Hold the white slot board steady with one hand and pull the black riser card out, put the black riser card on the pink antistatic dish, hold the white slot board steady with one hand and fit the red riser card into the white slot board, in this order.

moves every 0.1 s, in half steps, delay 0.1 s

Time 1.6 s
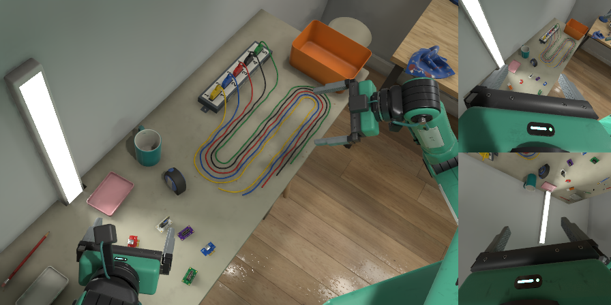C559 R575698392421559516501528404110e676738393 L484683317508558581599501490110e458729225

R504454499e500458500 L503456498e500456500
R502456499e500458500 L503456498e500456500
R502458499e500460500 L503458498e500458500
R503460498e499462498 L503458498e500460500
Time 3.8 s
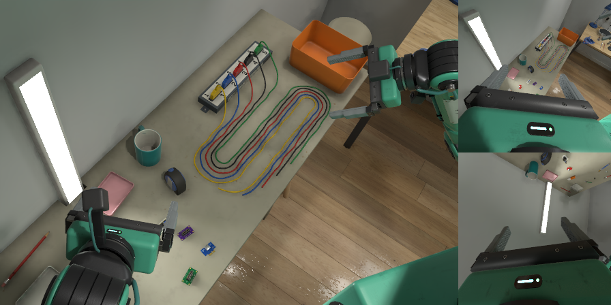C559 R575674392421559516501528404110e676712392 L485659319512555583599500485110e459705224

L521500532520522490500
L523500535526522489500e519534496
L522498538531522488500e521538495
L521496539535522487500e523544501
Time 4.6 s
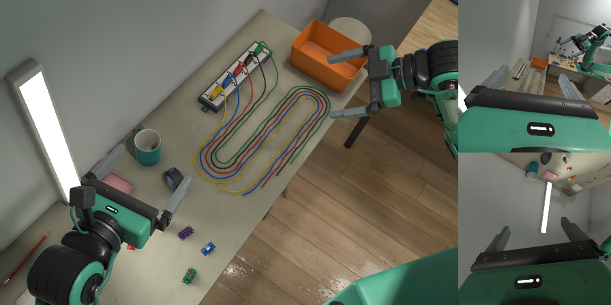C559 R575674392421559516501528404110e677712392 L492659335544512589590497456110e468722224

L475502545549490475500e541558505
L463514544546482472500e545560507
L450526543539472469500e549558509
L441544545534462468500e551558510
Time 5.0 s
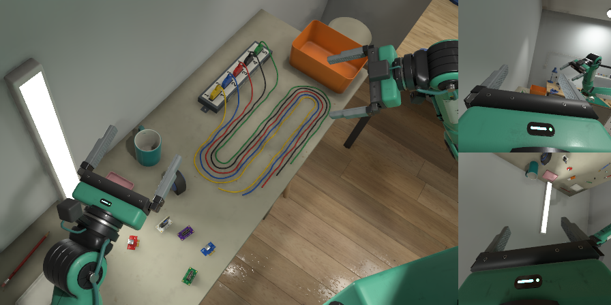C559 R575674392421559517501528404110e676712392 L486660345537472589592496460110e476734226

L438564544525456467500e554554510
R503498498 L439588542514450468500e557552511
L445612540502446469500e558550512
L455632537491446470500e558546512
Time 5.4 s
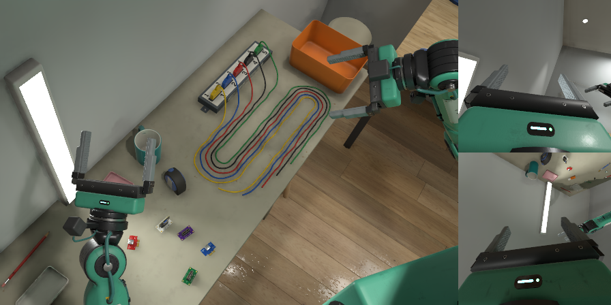C559 R575674392421559516501528404110e676712392 L472674355500451587597479488110e489746228

L471648535479450471500e557540514
L489666533467452472500e555536515
L510672525459458473500e555534515
L529672516453464475500e552530514
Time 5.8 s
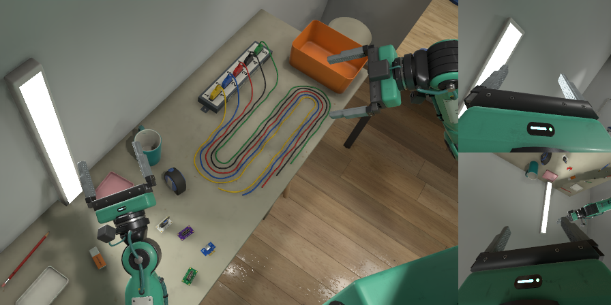C559 R575674392421559516501528404110e676712392 L465706363458467584587460528110e502756231

L546668509449472477500e549526517
L557656504447478481500e543524518
L563644499444484484500e540520521
L567628494445490485500e535516522
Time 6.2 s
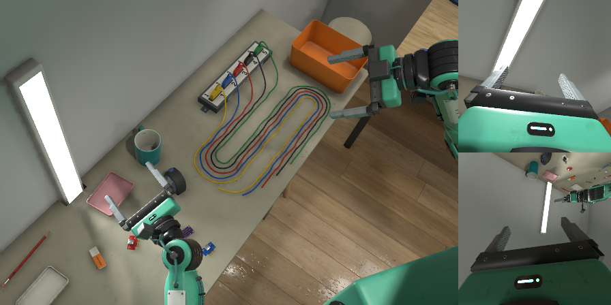C559 R575674392421559516501528404110e676712392 L473742365437506577571464561110e514763233

L569614487449494487500e534514520
L567598484453498489500e528514519
L564580483459502490500e526512519
L560566484464504491500
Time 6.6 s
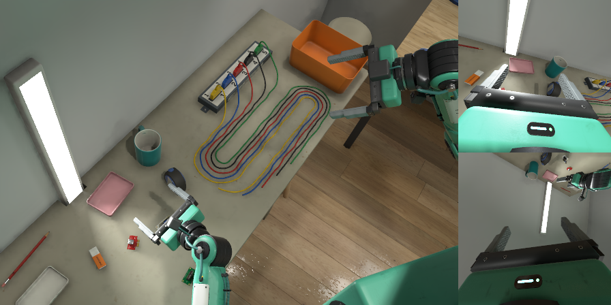C559 R575674392421559516501528404110e676712392 L488767363435539565565483575110e522766237

L551550485471504494500
L539536486478504496500
L527524490483502497500
L515514494490502497500
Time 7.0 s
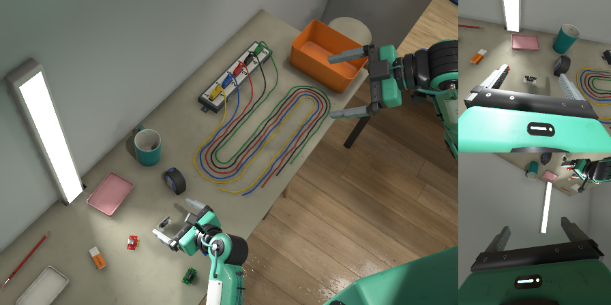C559 R575674392421559516501528404110e676712392 L499779360439556556566498575110e526767239

L508504497
hold
hold
hold
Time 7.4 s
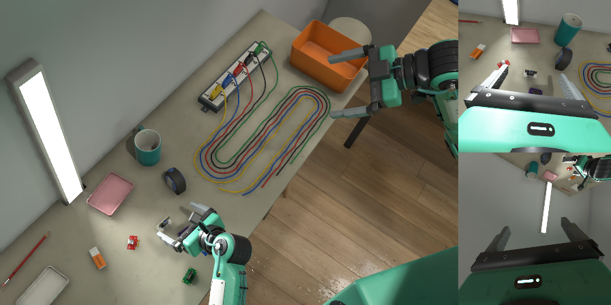C559 R575674392421559516501528404110e676712392 L501781360440559554567500574110e526768239

hold
hold
L500496497
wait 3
L499516496500500500460
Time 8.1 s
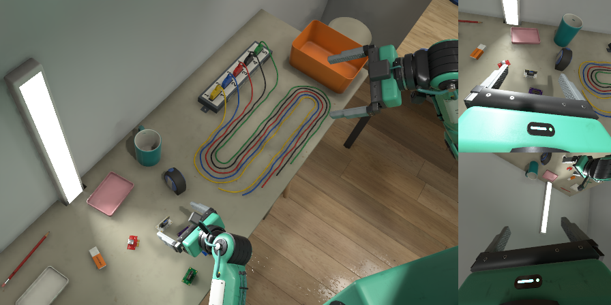C559 R575674392421559516501528404110e676712392 L501781360440559554567500574110e526768239

L498538494500500500460
L495558496500500500460e511500492
L490568500500500500460
L481562508500500500466
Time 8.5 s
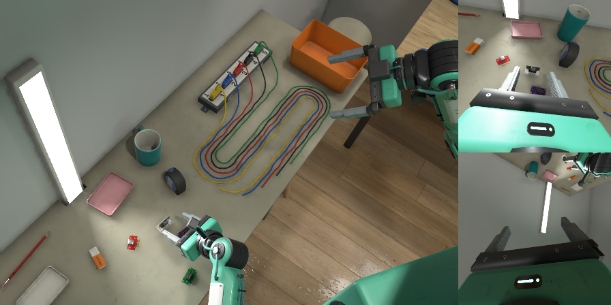C559 R575674392421559516501528404110e676712392 L500790359440559554567500574052e527767238

L476548518
L477532519
L482520513
L489510508
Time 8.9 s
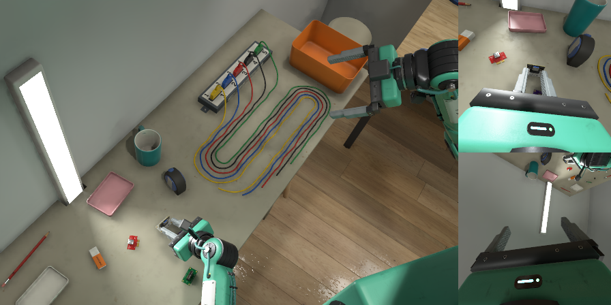C559 R575674392421559516501528404110e676712392 L495800363440559554567500574028e526768240

L494506505
hold
hold
hold
L502498499500500500472
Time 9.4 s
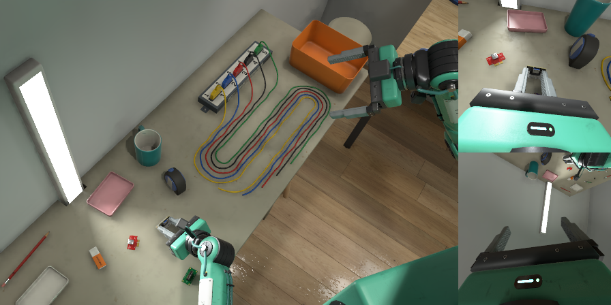C559 R575674392421559516501528404110e676712392 L494801364440559554567500574028e525768242

hold
hold
hold
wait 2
R496510498493502500460 L499490498
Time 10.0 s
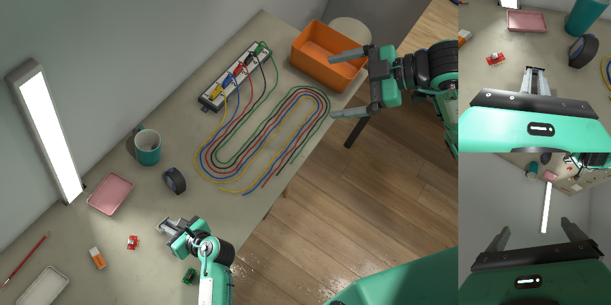C559 R575674392421559516501528404110e676712392 L494801364440559554567500574012e525768242

R489524498482506498460 L499480498
R479546498469512495460 L500468500500500497500
R470562499457516494479 L503462500500498493500
R464576498449520495500 L505462506501496484500
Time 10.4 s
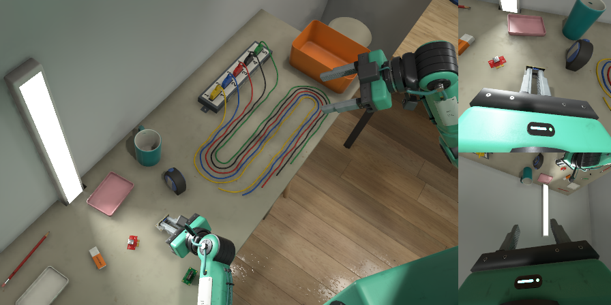C559 R572681392423563511495512401064e674715391 L494796364441560554567499574012e524768242

R460584499444522494500 L509466513503494473500
R460586499441522493500e465556468 L514474517504492458500e505506534
R459586498438522493500 L518482522506492447500e506508540
R459586498438522493500 L520486525507490441500e506506543
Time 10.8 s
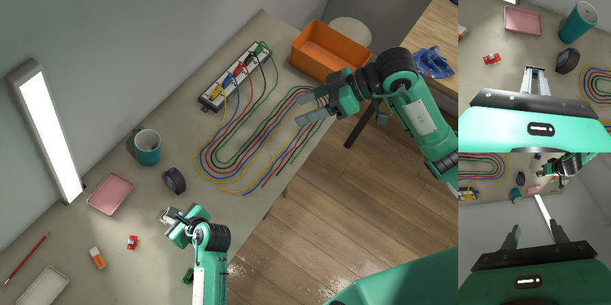C559 R563699392427568494480470407064e668725386 L496790367454571553561482577012e524768246

R459584498441522493500 L520486525506490439500e504506546
R459582498441522493500 L522486524504490438500e507504547
R457582499441522493500 L523486525506490439500e509504547
R457580499441522493500 L523484525507490438500e512504548
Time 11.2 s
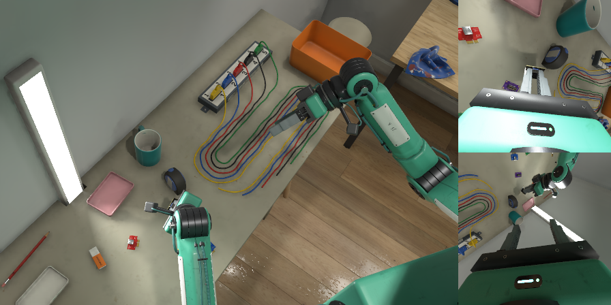C559 R554718392428565475463435434064e661736378 L500788373485583554540455580012e525770255

R457582499441522493500 L523484525507490438500e512504548
R458580500441522493500 L521480526507490438500e513502549
R458578500441522493500 L521480526506490439500e516500550
R457578502441524493500 L521478526506490439500e519500550
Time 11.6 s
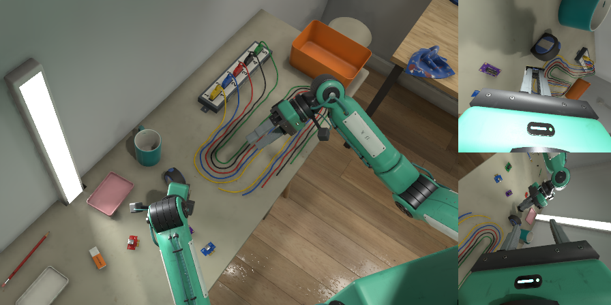C559 R544735393426554460452416475064e654745369 L505785379519579558509439579012e528770264

R457578502441524493500 L521478526506490439500e521498549
R458578503441522493500 L521476526506490439500e522498548
R458576503441522493500 L519476526506490439500e523496545
R458578503440522492500 L516476526506490444500e522496541
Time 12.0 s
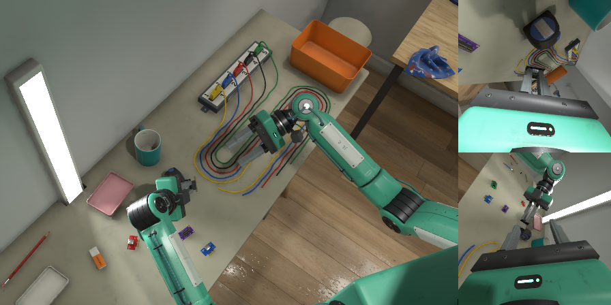C559 R535752394421538451447418522064e646750360 L509780385546561564475440576012e533770274

R459576505443522492500 L515480521505492452500e520496535
R461572504448522493500 L512484516503494466500e515496528
R465562503454520494500 L507488510501496477500
R474544501465514496500 L505492504502498489500
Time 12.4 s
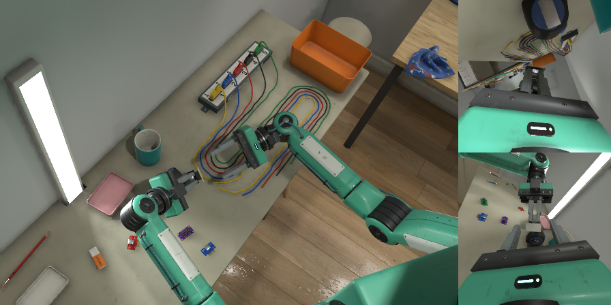C559 R526769395415522452449439561064e636752354 L511777389559542569453449572012e537769281

R484528502478510496500
R494512502489504498500
hold
hold
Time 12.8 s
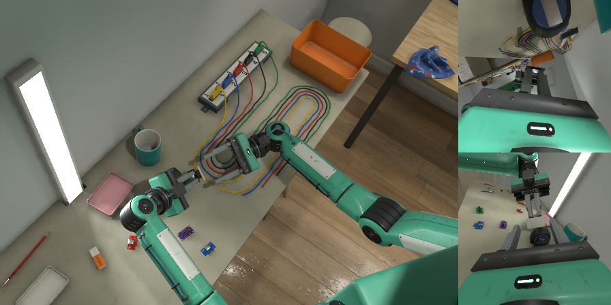C559 R522774396413516453452450572064e631751353 L512776390560540569451450571012e538769282

R503498498
hold
hold
R503498498
R505496496 L503498498
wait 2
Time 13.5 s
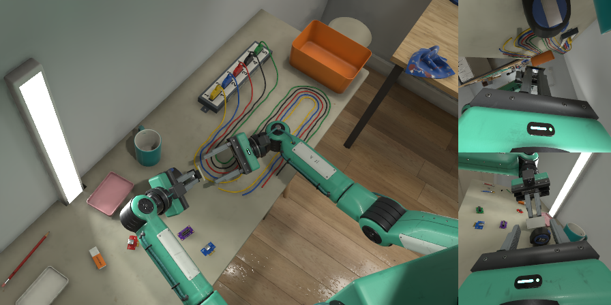C559 R523774396413517453452450572064e631751353 L512776390560540569451450572012e538769282

hold
R495500496
R487502492
R479504488
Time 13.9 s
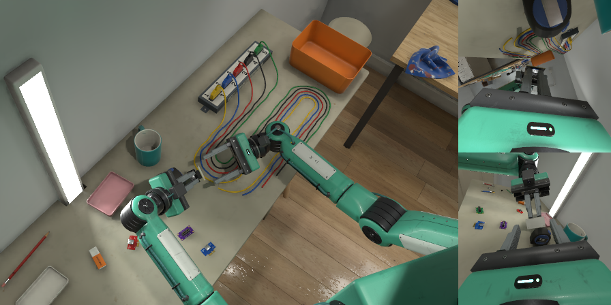C559 R522775395413517453452450572064e631751353 L512776390560540569451450572012e538769282

R476506488
R477504489
R482502488
R489500491
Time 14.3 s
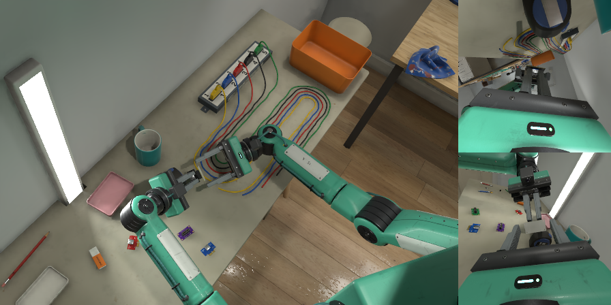C559 R516776393413516453452450572064e627749352 L512776390560540569451450572012e538769282

R494500495
R498498497
hold
hold
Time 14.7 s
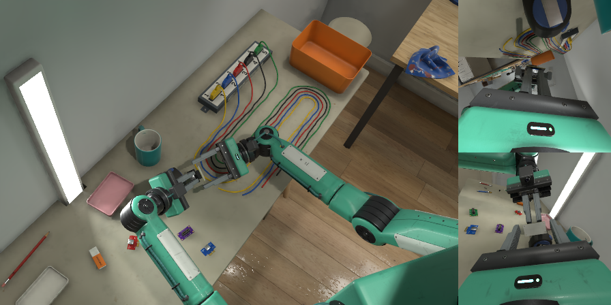C559 R515776392413517453452450572064e625749352 L512776390560540569451450572012e538769282

R503498498
R503498498500498500460
R503498498500498500460
R502496499500500500460
R503498498500500500490
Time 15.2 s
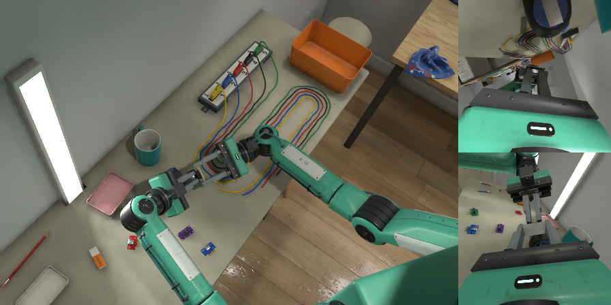C559 R515776392414517453451450571044e625748353 L512776390560540569451450572012e538769282

R503498498500500500490
R503498498500500500490
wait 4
L499498498
L495500496
L489502495
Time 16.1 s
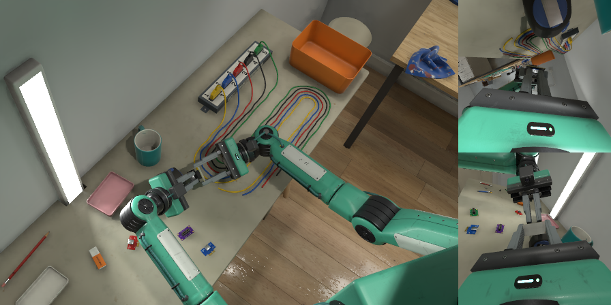C559 R515777392413517453451450572044e625748352 L512777390560540569451450572012e538769282

L483506493
L475510489
L468512486
L469512488
